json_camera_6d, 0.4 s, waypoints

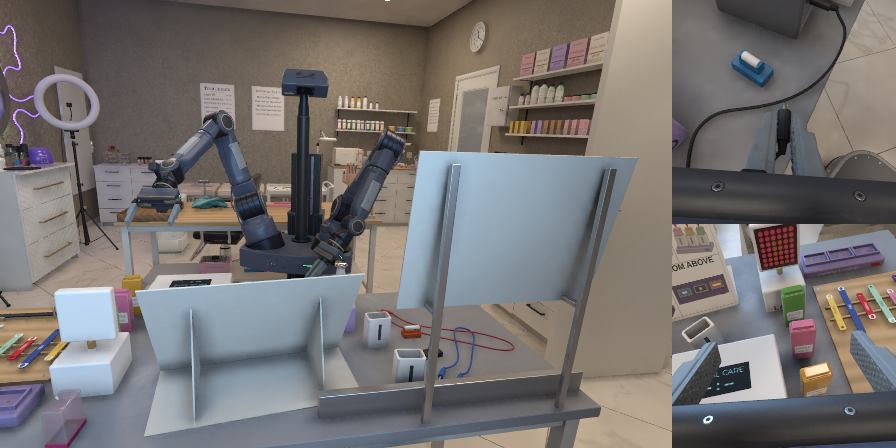R -539 -9 1070, 3 72 -69, -100 -2 -6, 110. L -83 173 1215, -63 75 -21, -55 -23 81, 11. Base. Camera 545, 4 -97 -25
{"right": {"position": [-0.539, -0.009, 1.070], "rotation": [0.057, -0.695, -0.717, -0.998, -0.021, -0.060], "gripper": 0.110}, "left": {"position": [-0.083, 0.173, 1.215], "rotation": [-0.555, -0.620, -0.555, -0.546, -0.232, 0.805], "gripper": 0.011}, "base": [0.000, 0.000, 0.000]}

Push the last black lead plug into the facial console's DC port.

{"right": {"position": [-0.649, -0.022, 1.103], "rotation": [-0.056, -0.702, -0.710, -0.984, -0.083, 0.159], "gripper": 0.110}, "left": {"position": [-0.191, 0.129, 1.198], "rotation": [-0.456, -0.432, -0.778, -0.802, -0.179, 0.569], "gripper": 0.000}, "base": [0.000, 0.000, 0.000]}
